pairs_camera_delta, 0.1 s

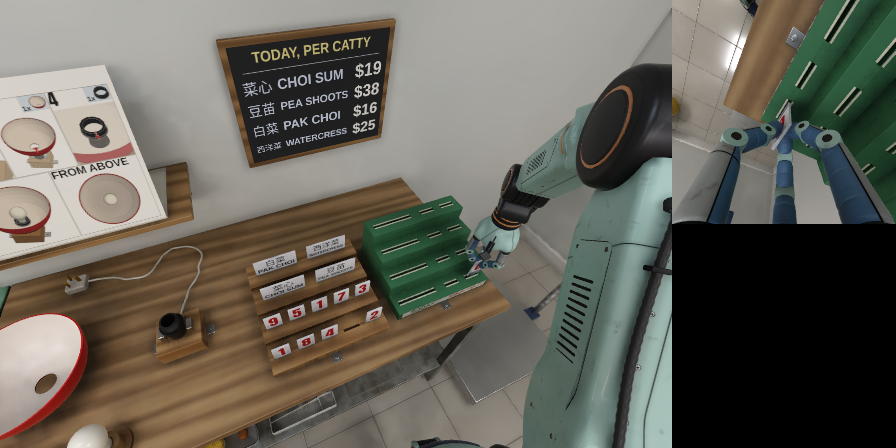R 372 94 763, 0 67 74, -37 -69 62, 0, tips 0 -10 147, 6 4 146, -5 5 146. Base. Head -10 48. Camera 1535, 0 -67 -74

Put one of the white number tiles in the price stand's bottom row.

position x=-1 y=+6 z=+8 rotation rx=+0.0 ry=+0.3 rz=+0.3 grip=+8 thumb thumb_x=+0 thumb_y=+17 thumb_z=-9 index index_x=-18 index_y=-12 index_z=-14 middle middle_x=+18 middle_y=-11 middle_z=-13 | head pan=+0.0 tilt=+0.1
